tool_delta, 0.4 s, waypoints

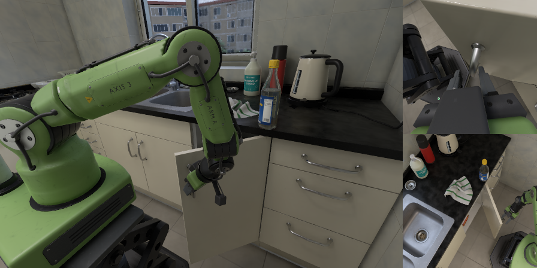R -55 447 490, -39 82 43, 74 0 67, 40. Camera 1122, -2 45 90, 100 6 0

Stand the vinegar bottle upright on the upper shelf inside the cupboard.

R507505448497498505500
